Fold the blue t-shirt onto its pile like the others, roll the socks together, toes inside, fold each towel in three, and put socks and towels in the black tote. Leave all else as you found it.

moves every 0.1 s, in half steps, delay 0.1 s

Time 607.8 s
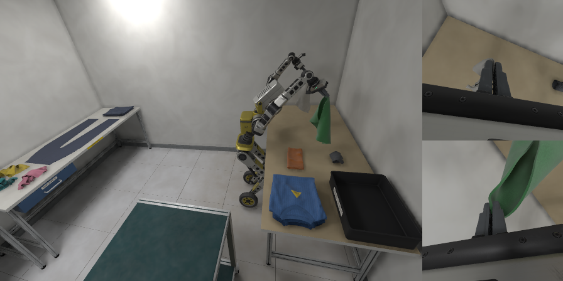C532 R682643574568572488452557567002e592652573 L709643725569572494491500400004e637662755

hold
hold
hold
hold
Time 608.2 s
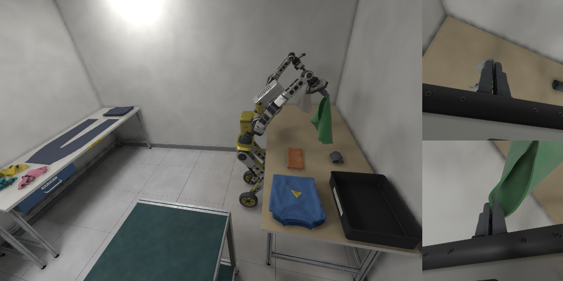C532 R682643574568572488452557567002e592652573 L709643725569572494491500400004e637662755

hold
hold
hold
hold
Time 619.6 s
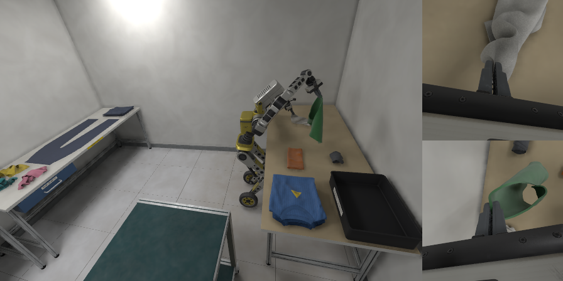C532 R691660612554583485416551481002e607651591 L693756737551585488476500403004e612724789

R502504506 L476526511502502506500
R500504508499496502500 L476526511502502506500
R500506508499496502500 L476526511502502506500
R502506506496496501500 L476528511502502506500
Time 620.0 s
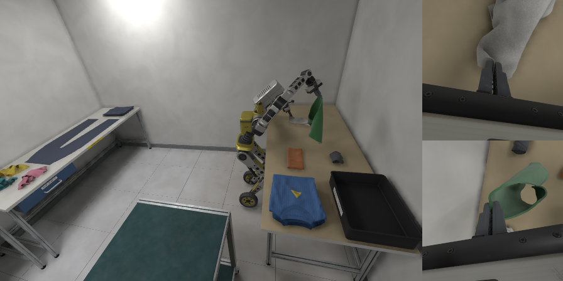C532 R691661614553583485416550478002e607652591 L688762739547588488474500403004e607727789

R502506506496496501500 L476526511502502506500
R502506506496496501500e498498507 L478526511502502506500e476516497
R502506506499496502500 L478526511502504506500
R500502506498496501500 L480522510
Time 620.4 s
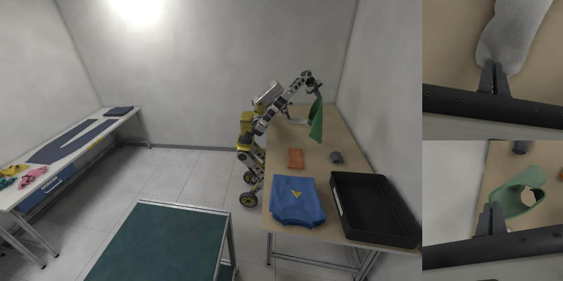C532 R691662615553583485416548474002e608652592 L683768742543589488473500404004e601729789

R499502504 L484518509501500504500
R499502502498498501500 L485516507501500504500
L485516507501500504500
R501502502 L487516506
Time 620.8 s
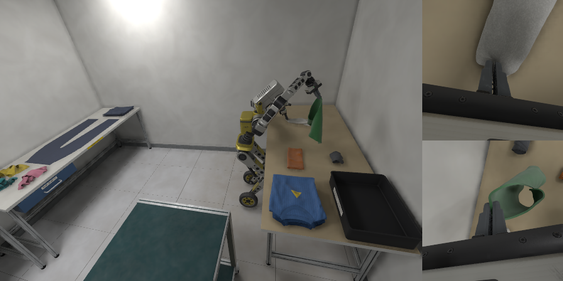C532 R691663616553584485416548472002e607652592 L679772743541591489473500404004e597731789

R501502504500498500500 L488514508501500504500
L491508505
hold
hold
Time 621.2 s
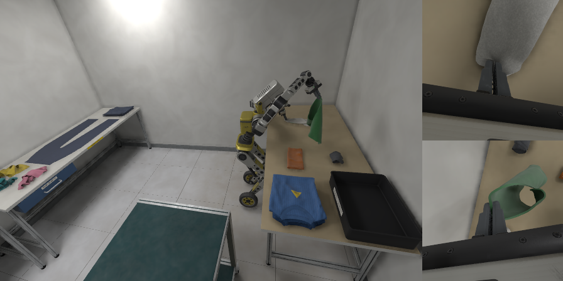C532 R691663616553584485417548472002e608652592 L677773744539591489473500404004e595732788

hold
hold
hold
hold
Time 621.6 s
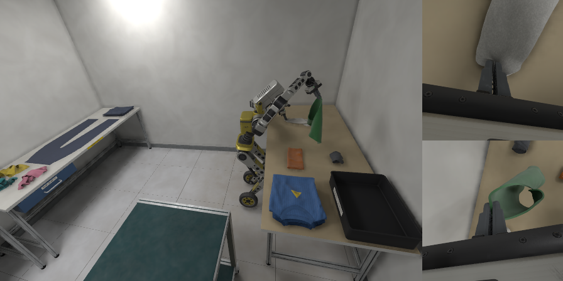C532 R691663616553584485417548472002e608652592 L677773744539591489473500404004e595732788

hold
hold
hold
hold
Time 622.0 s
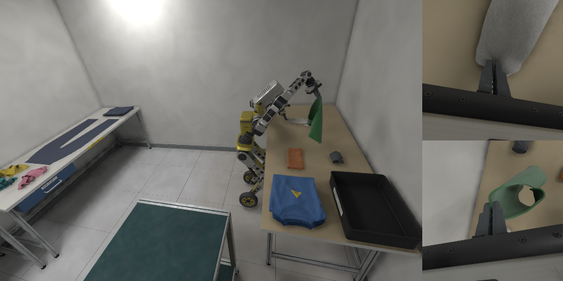C532 R691663616553584485417548472002e608652592 L677773744539591489473500404004e595732788

hold
hold
hold
hold
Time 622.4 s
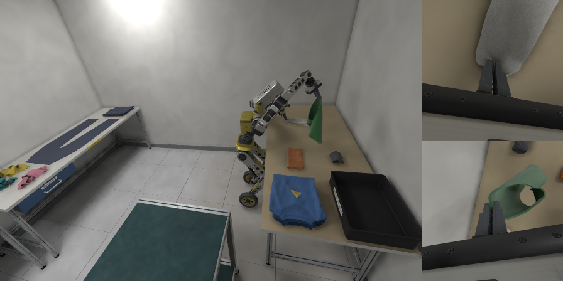C532 R691663616553584485417548472002e608652592 L677773744539591489473500404004e595732788

hold
hold
hold
hold
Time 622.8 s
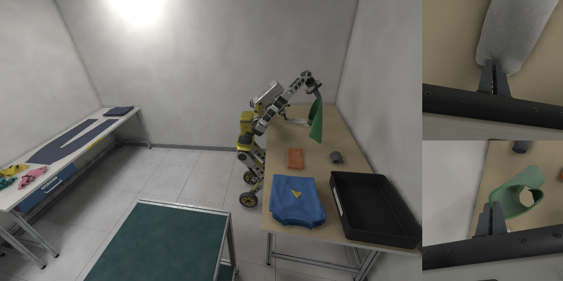C532 R691663616553584485417548472002e608652592 L677773744539591489473500404004e595732788

hold
hold
hold
hold
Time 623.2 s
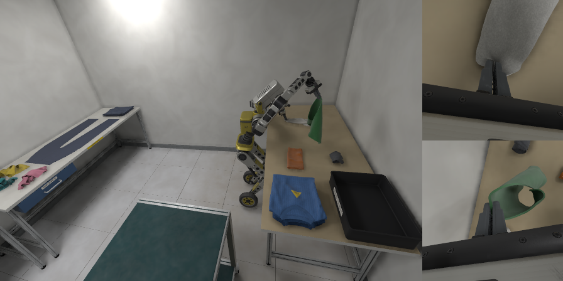C532 R691663616553584485417548472002e608652592 L677773744539591489473500404004e595732788

hold
hold
hold
hold
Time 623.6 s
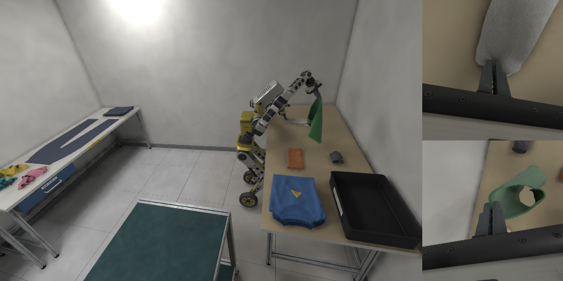C532 R691663616553584485417548472002e608652592 L677773744539591489473500404004e595732788

hold
hold
hold
hold
L500504500498500501536
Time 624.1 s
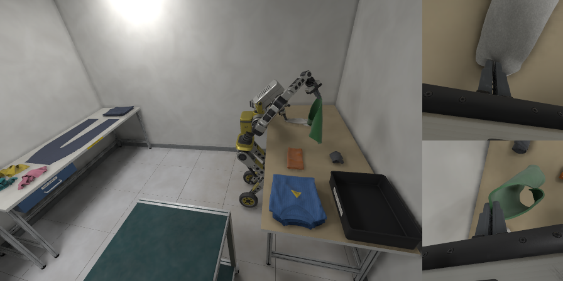C532 R691663616553584485417548472002e608652592 L677773744539591489473500404004e595732788

hold
hold
hold
hold
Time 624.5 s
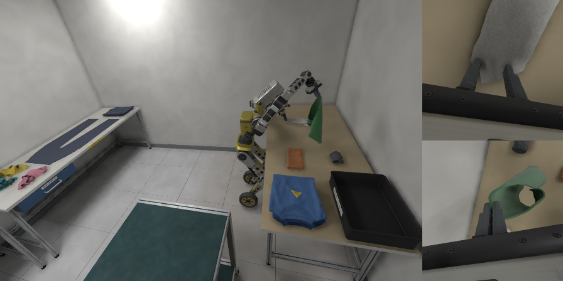C532 R691663616553584485417548472002e608652592 L677774745539591489473500404040e594732788

hold
L500498500
L500494500
L500486500
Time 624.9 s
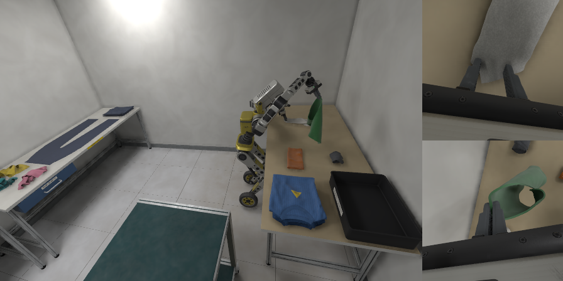C532 R691663616553584485417548472002e608652592 L677774745539591489473500404040e594732788

L500474500
L500464500e508504500
L500454500e511502501
L500456500e515498500
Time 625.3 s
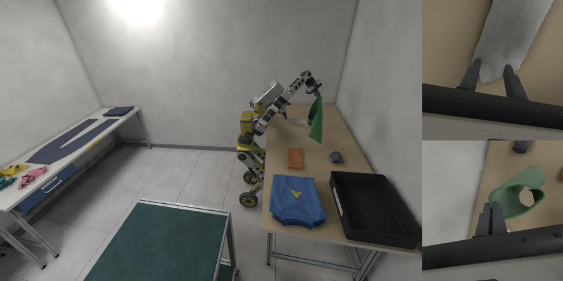C532 R691663616553584485417548472002e608652592 L677768745539591489473500404040e595732788

L500474500
hold
hold
hold
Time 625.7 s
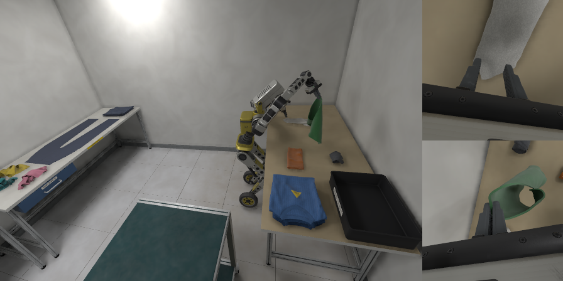C532 R691663616553584485417548472002e608652592 L677763745539591489473500404040e597732789

hold
R499500498498506501500 L511478476500504500486
R501502496498512499500 L523454451501506502500
R501502496499514498500 L525444440502506501500
R501502496499514498500 L524446440501506502500
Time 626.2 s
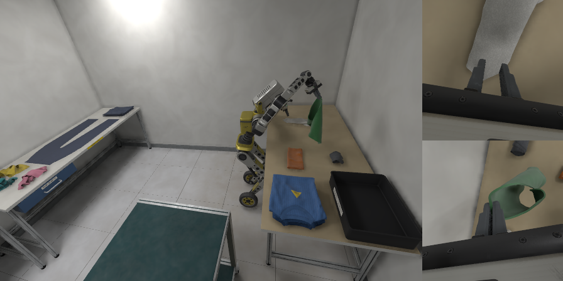C532 R692663616552583481415548476002e608651593 L680756738538592488470500405026e604727789

R499500498499514498500 L526446442500506500500
R499502498499514498500 L526448442500506500500
R499502496499516498500 L524448440500506500500
R499502496499516498500 L521446439498506501500
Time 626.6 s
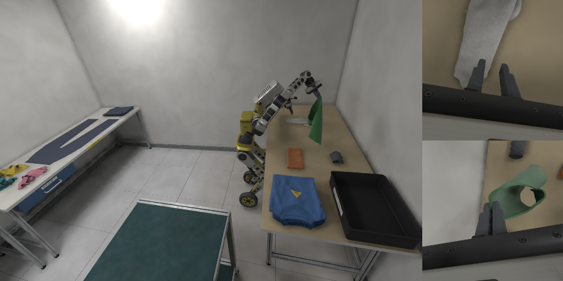C532 R691664615551582476414549485002e608651595 L686745725537592487466500406026e621716788

R501500496498514501500 L510450430497510497500
R501502496498514501500 L496454420493516492500
R501502498499514498500 L488456414492520488500e533456477
R499502498499514498500 L486456412491520486500
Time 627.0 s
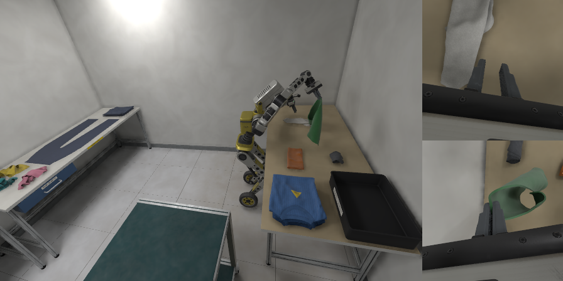C532 R692664614549582470413550494002e609651598 L687734710539590481458499409026e633705783

R499502496499514498500 L485456410492518488500
R501502496499514498500 L486458412492518488500
R501502496499514498500 L488456412492518488500
R499502498499514498500 L486456412492520488500e529452460
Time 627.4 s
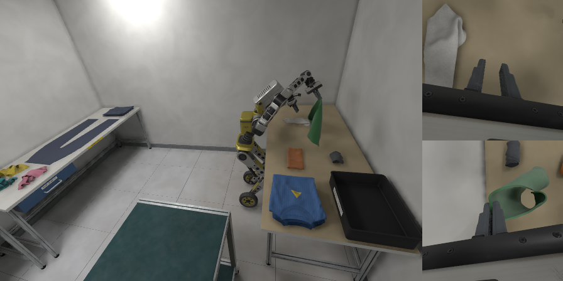C532 R692664613547581464414551503002e609651600 L684725691544585471446500416026e641695776

R499500498499514498500 L486456412492520488500e526452456
R499500496498512501500 L484458415492518488500e526456454
R499502498498508501500 L485466423491512490500e523462458
R499502498500506500500 L484476436491508490500
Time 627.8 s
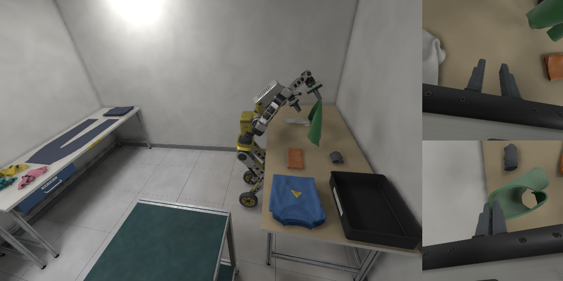C532 R692665613543580459415551510002e610652603 L681716672547579460435501424026e647684766

L484480440491506490500
R500500500500504500500 L484482440491506492500
R502500499499504498500 L484482440491504492500
R502500499499504498500 L484482440489504493500
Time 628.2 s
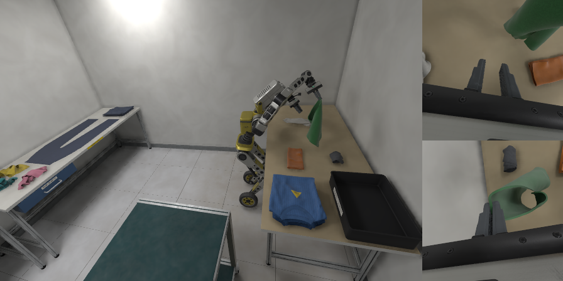C532 R692665613542580458415551513002e611652604 L678712659550573454432500427026e651678757

R499500498500504500500 L484482440491504490500
R498500501500504500500 L484480440491506490500e507472454
R500500500 L484480440491506492500e505472455
R500500500500502500500 L482480441491506492500e504476453
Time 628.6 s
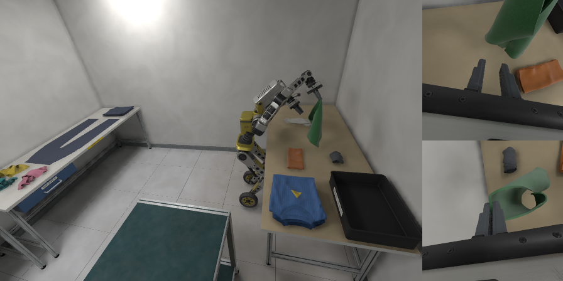C532 R692665612542580457416552515002e611652605 L674707646553566447429500429026e654673747

R499500498500504500500 L482480441491504490500
L484480440491504490500
R500500500499504498500 L484480440491506492500
L485482444491506492500
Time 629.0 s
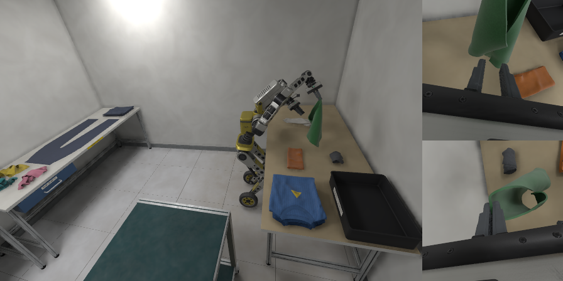C532 R691665612541580456416552516002e612652605 L671703633555560441427500432026e655668737

R500500500500502500500 L489490466
hold
hold
hold
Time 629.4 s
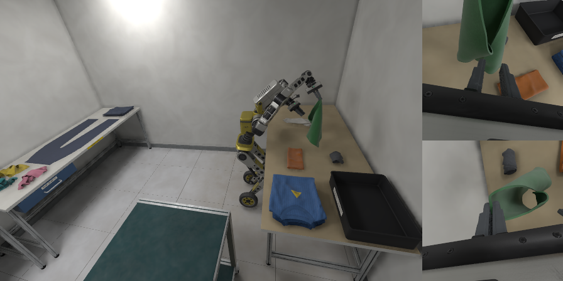C532 R692665612541580455417552517002e612652606 L669701626556556439426500433026e656666730

L500500500
hold
hold
hold
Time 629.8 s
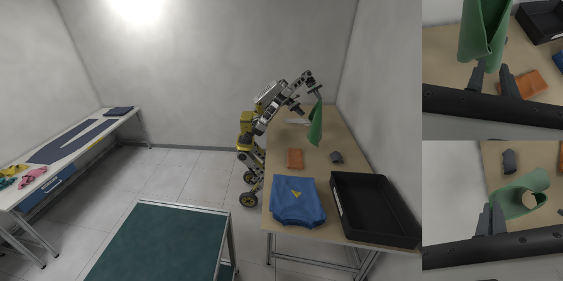C532 R692665612541580455416552517002e612652606 L669701627555556439426500433026e656666730

hold
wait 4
L508494500496490495514
L515486500493480490500e485478479
L516484499493476490500e482474474
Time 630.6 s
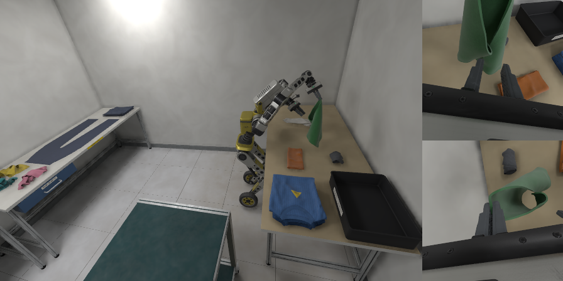C532 R692665612541580455416552517002e612652606 L670701627558555440428500431040e655665730

L516486499493476490500
L517486501493476490500
L517484501492476488500
L517484501492474488500
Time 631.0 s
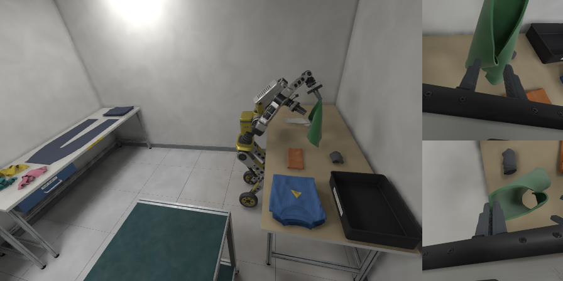C532 R692665612541580455416552517002e612652606 L673698627572547448441501419040e652661724

L517486501493476490500
L515486502493476490500
L515486502493478490500
L509490501496486493500
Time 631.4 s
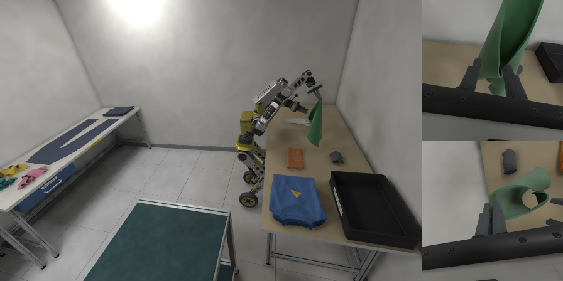C532 R692665612541580455416552517002e612652606 L677694627584537460457501410040e649658717

hold
hold
hold
hold
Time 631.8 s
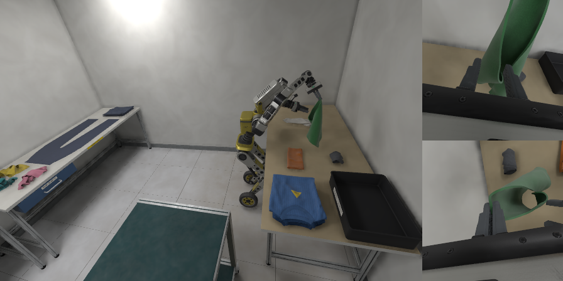C532 R692665612541580455416552517002e612652606 L678693627587534465463500407040e648657714

hold
hold
hold
L511504495
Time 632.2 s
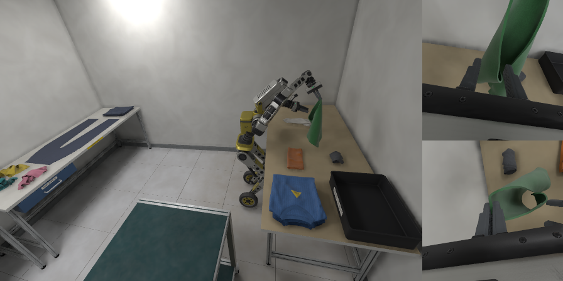C532 R692665612541580455416552517002e612652606 L678693627587534465463500407040e648657714

L522510489
L526512488e506506492
L524510490
L522508489
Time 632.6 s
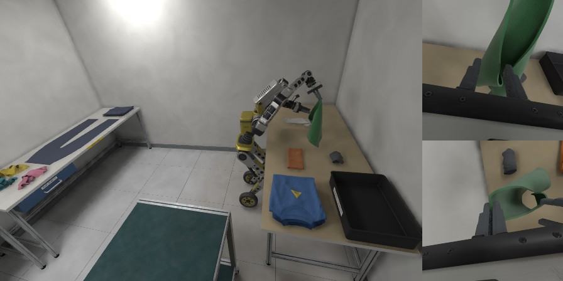C532 R692665612541580455416552517002e612652606 L682695625587534465463500407040e649658713

L524512489
L524510489
L522508491
L513506494
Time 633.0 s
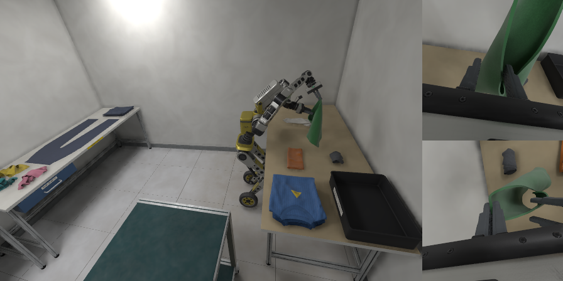C532 R692665612541580455416552517002e612652606 L687697623587534465463500407040e651660711

hold
L500500500
hold
hold
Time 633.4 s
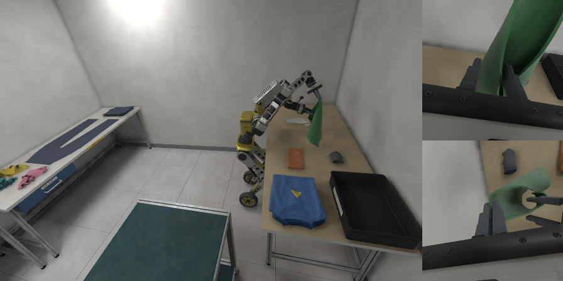C532 R692665612541580455416552517002e612652606 L689698622587534465463500407040e652661710

hold
hold
hold
hold
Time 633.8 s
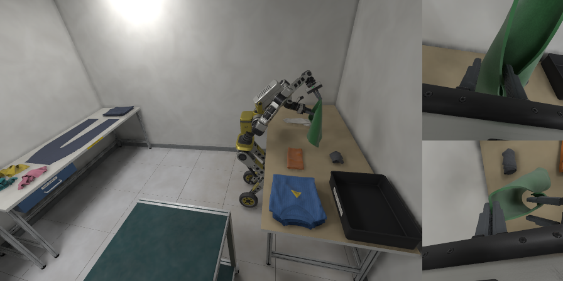C532 R692665612541580455416552517002e612652606 L689697622587534465463500407040e652661711

hold
hold
hold
hold
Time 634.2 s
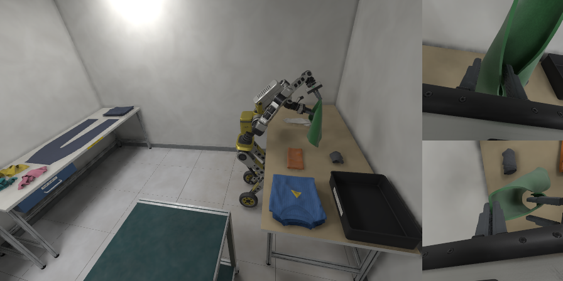C532 R692665612541580455416552517002e612652606 L689697622587534465463500407040e652661711

L500500500500500500472
L499500498
L499500496
L498500494
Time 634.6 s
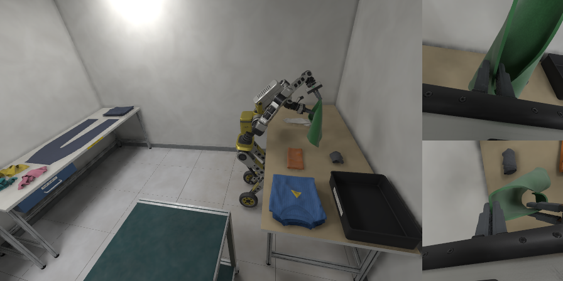C532 R692665612541580455416552517002e612652606 L689697622587534465463500407012e652661710

L498500494
L498500494
L496500495
hold
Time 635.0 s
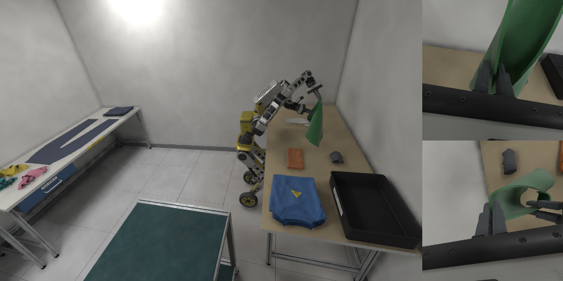C532 R692665612541580455416552517002e612652606 L688697621587534465463500407012e652661709

hold
hold
hold
hold
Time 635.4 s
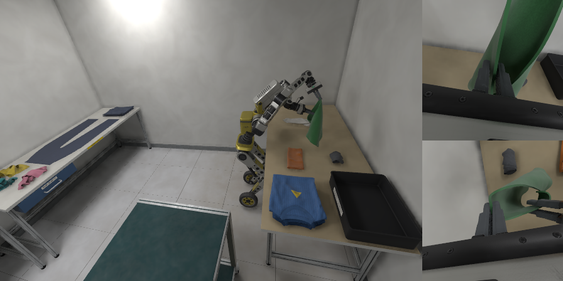C532 R692665612541580455416552517002e612652606 L688697621587534465463500407012e652661709

hold
hold
hold
hold
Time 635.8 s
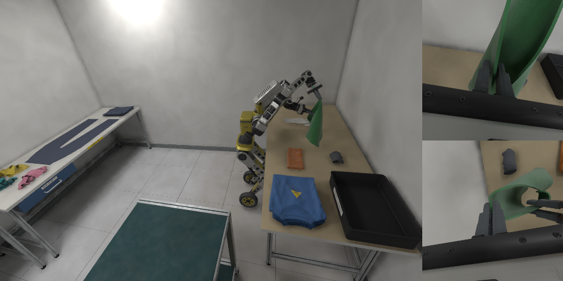C532 R692665612541580455416552517002e612652606 L688697621587534465463500407012e652661709

hold
hold
hold
hold
hold
